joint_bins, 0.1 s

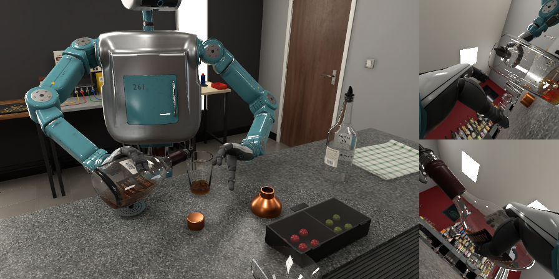R joints 65 20 -103 70 98 50 -29, 612 6 149, 80 52 -32, 22 24 94, 61, tips 16 10 124, 21 85 126, 4 87 125. L joints 10 48 -34 95 26 23 5, 513 224 97, 81 -37 -45, -28 43 -86, 96, tips 15 12 123, 21 -106 124, 4 -106 125. Torso joints 534. Base. Camera 1238 104 496, -92 10 -37, 11 99 0

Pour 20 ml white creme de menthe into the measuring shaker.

124 127 132 129 134 127 130 123 128 128 128 128 128 128 128 128 128 128 128 128 128 128 128 128 255 128 128 128 128 128 128 128 128 128 128 128 128 128
